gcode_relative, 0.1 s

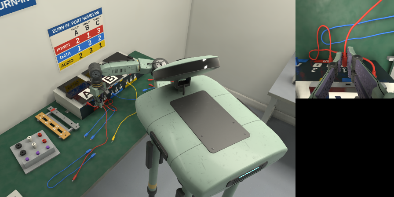R 649 220 88, 0 0 -100, -44 90 0, 11. Base. Camera -450 467 1125, 66 -34 -67, -45 -89 1

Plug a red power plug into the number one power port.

G91 G1 X3.4 Y2.5 Z-9.2 A0.0 B0.0 C0.0 S0.0
